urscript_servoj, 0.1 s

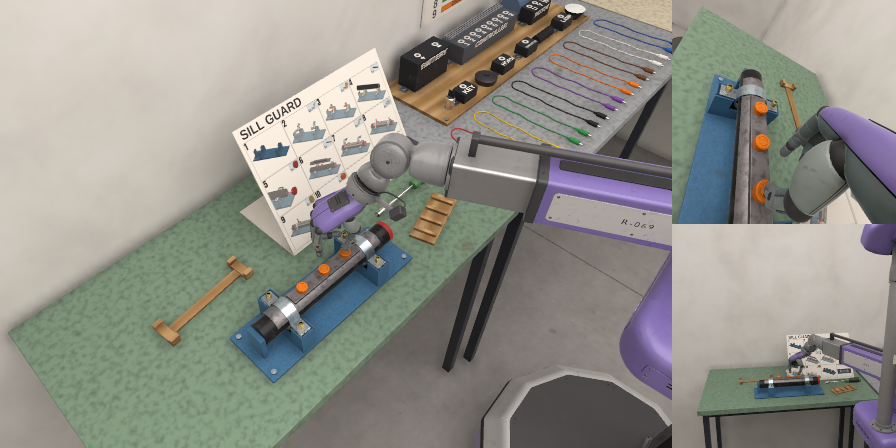R joints -24 90 112 23 -59 -40, 644 341 117, 1 1 -100, 55 83 2, 17, tips 15 22 121, 15 73 123, 6 36 87, -8 31 78, -18 32 70. Torso joints 668. Base. Camera 199 811 929, 45 -48 -75, -75 -66 -2
servoj([-0.4102, 1.5669, 0.112, 0.4037, -1.0223, -0.6912])
rq_move(208)
set_thumb([0.015, 0.022, 0.121])
set_index([0.015, 0.073, 0.123])
set_middle([0.006, 0.036, 0.087])
set_ring([-0.008, 0.031, 0.078])
set_little([-0.018, 0.032, 0.070])
set_torso([0.668])
set_base([0.000, 0.000, 0.0000])

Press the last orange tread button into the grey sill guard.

servoj([-0.4114, 1.5547, 0.112, 0.4063, -1.0102, -0.6959])
rq_move(209)
set_thumb([0.015, 0.022, 0.122])
set_middle([0.006, 0.036, 0.086])
set_ring([-0.008, 0.032, 0.077])
